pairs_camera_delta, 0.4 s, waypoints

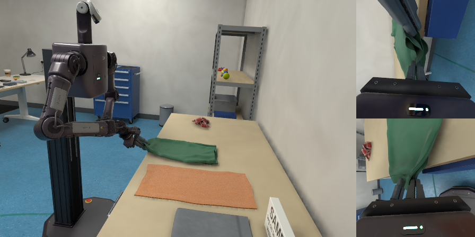R -219 158 1438, 47 54 70, -15 83 -54, 3. L -199 152 1527, 88 48 2, -46 83 32, 3. Base. Camera 1417, 6 -95 -29

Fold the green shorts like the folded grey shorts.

R: position x=+0 y=+0 z=+0 rotation rx=+0.1 ry=+0.0 rz=-0.1 grip=+15 | L: position x=+0 y=+0 z=+0 rotation rx=+0.0 ry=+0.0 rz=-0.1 grip=-3 | base forward=+0 left=+0 turn_left=+0.0
